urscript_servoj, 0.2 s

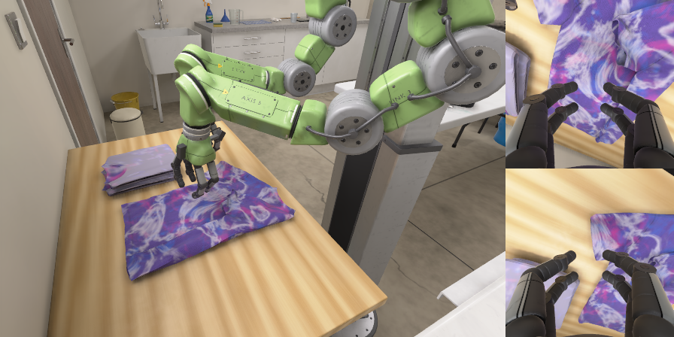R joints -11 -35 59 84 127 139 7, 383 -139 85, -1 1 -100, -65 76 1, 38, tips 19 -27 147, 18 27 147, -18 28 147, -18 -27 147. L joints -27 -39 75 65 36 -114 13, 410 37 83, 14 -5 -99, -62 77 -13, 37, tips 19 27 146, 18 -26 146, -18 -26 146, -18 26 146. Torso joints 766. Base. Camera 365 610 518, -15 -81 -57, -98 18 1
servoj([-0.1834, -0.6062, 1.0367, 1.4575, 2.2231, 2.4247, 0.1185]) # right
rq_move(178) # right
set_thumb([0.019, -0.027, 0.147]) # right
set_index([0.018, 0.027, 0.147]) # right
set_middle([-0.018, 0.028, 0.147]) # right
set_ring([-0.018, -0.027, 0.147]) # right
servoj([-0.4658, -0.6815, 1.3143, 1.1367, 0.6350, -1.9850, 0.2324]) # left
rq_move(181) # left
set_thumb([0.019, 0.027, 0.146]) # left
set_index([0.018, -0.026, 0.146]) # left
set_middle([-0.018, -0.026, 0.146]) # left
set_ring([-0.018, 0.026, 0.146]) # left
set_torso([0.766])
set_base([0.000, 0.000, 0.0000])

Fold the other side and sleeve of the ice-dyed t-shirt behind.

servoj([-0.1766, -0.6522, 1.0176, 1.5037, 2.2472, 2.3914, 0.1007]) # right
rq_move(177) # right
set_ring([-0.018, -0.026, 0.147]) # right
servoj([-0.4353, -0.5760, 1.2950, 1.0509, 0.6511, -2.0160, 0.1648]) # left
rq_move(175) # left
set_thumb([0.019, 0.027, 0.147]) # left
set_index([0.018, -0.028, 0.146]) # left
set_middle([-0.018, -0.027, 0.147]) # left
set_ring([-0.018, 0.028, 0.146]) # left
set_base([0.000, 0.000, -0.0005])
